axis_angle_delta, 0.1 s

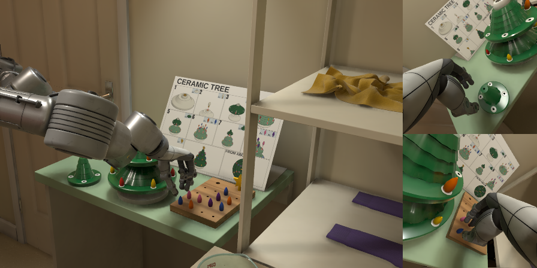R 675 -295 70, 12 -14 -98, 97 25 8, 19, tips 16 33 134, 25 68 136, 7 68 135, -11 44 71. L 515 46 109, 1 0 -100, -100 0 -1, 44, tips 14 -21 134, 25 -81 135, 7 -81 135, -11 -44 71. Base. Camera 86 -1229 655, 54 76 -36, 82 -57 2

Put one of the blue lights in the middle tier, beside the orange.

right position: 0.0 0.0 -0.3; rotation: 0.47 -0.12 0.87 0.8; gripper: 1.9; thumb: 0.0 0.0 0.0; index: 0.1 0.0 0.0; middle: 0.0 0.1 0.0; ring: 0.0 0.0 0.0
left position: 0.0 0.0 0.0; thumb: 0.0 0.0 0.0; index: 0.0 0.0 0.0; middle: 0.0 0.0 0.0; ring: 0.0 0.0 0.0
base: 0.0 0.0 0.0
